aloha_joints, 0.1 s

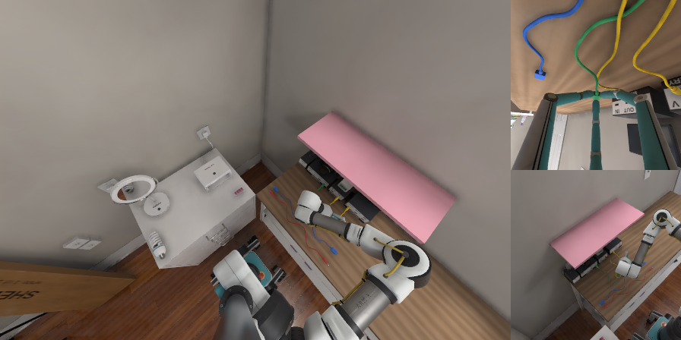R joints 111 9 -127 116 75 -100 103, 573 -117 814, 37 -64 -67, 93 20 33, 14, tips 0 -12 199, 10 10 198, -12 7 200. Torso joints 255. Base. Camera 128 45 1760, 30 36 -88, 76 -65 0
[1.936, 0.148, -2.220, 2.022, 1.314, -1.738, 1.795, 0.08, 0.000, -0.012, 0.199, 0.010, 0.010, 0.198, -0.012, 0.007, 0.200, 0.255, 0.000, 0.000, 0.000]

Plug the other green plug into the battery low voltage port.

[1.964, 0.128, -2.254, 2.095, 1.184, -1.675, 1.710, 0.00, 0.000, 0.000, 0.196, 0.001, -0.005, 0.193, -0.012, 0.007, 0.200, 0.255, 0.000, 0.000, 0.000]
